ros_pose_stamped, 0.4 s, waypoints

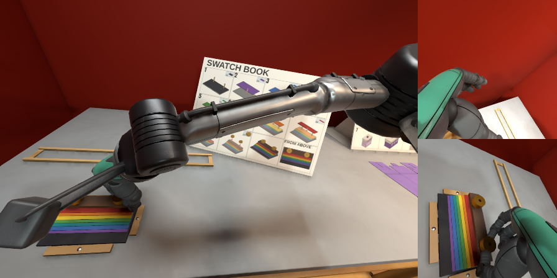R 454 48 24, -1 0 -100, 76 65 -1, 9, tips 17 30 106, 18 63 108, 6 45 63, -11 43 56, -22 42 51. L 238 329 386, 80 -48 -36, -48 -87 10, 96, tips 15 12 123, 21 -106 124, 4 -106 125, -13 -107 122, -28 -104 102. Base. Head -20 14. Camera 256 -32 308, 75 -33 -57, -32 -94 13
right_pose: {position: {x: 0.4537, y: 0.0476, z: 0.0236}, orientation: {x: -0.421, y: -0.907, z: 0.001, w: 0.004}}
right_gripper: {position: 0.0091}
right_thumb: {thumb_x: 0.0171, thumb_y: 0.0301, thumb_z: 0.1061}
right_index: {index_x: 0.0180, index_y: 0.0634, index_z: 0.1076}
right_middle: {middle_x: 0.0062, middle_y: 0.0450, middle_z: 0.0631}
right_ring: {ring_x: -0.0105, ring_y: 0.0432, ring_z: 0.0560}
right_little: {little_x: -0.0219, little_y: 0.0422, little_z: 0.0510}
left_pose: {position: {x: 0.2380, y: 0.3287, z: 0.3857}, orientation: {x: 0.806, y: -0.178, z: 0.534, w: 0.183}}
left_gripper: {position: 0.0960}
left_thumb: {thumb_x: 0.0151, thumb_y: 0.0120, thumb_z: 0.1231}
left_index: {index_x: 0.0211, index_y: -0.1057, index_z: 0.1242}
left_middle: {middle_x: 0.0040, middle_y: -0.1062, middle_z: 0.1253}
left_ring: {ring_x: -0.0126, ring_y: -0.1069, ring_z: 0.1215}
left_little: {little_x: -0.0281, little_y: -0.1044, little_z: 0.1022}
base: {forward: 0.0000, left: 0.0000, turn_left: 0.000}
head: {pan: -0.350, tilt: 0.250}

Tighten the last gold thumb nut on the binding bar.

right_pose: {position: {x: 0.4520, y: 0.0461, z: 0.0236}, orientation: {x: -0.776, y: -0.631, z: 0.003, w: 0.001}}
right_gripper: {position: 0.0000}
right_thumb: {thumb_x: 0.0177, thumb_y: 0.0342, thumb_z: 0.1045}
right_index: {index_x: 0.0181, index_y: 0.0577, index_z: 0.1054}
right_middle: {middle_x: 0.0062, middle_y: 0.0454, middle_z: 0.0634}
right_ring: {ring_x: -0.0108, ring_y: 0.0434, ring_z: 0.0557}
right_little: {little_x: -0.0214, little_y: 0.0419, little_z: 0.0515}
left_pose: {position: {x: 0.2382, y: 0.3288, z: 0.3861}, orientation: {x: 0.806, y: -0.179, z: 0.534, w: 0.183}}
base: {forward: 0.0000, left: -0.0001, turn_left: 0.000}
head: {pan: -0.348, tilt: 0.250}
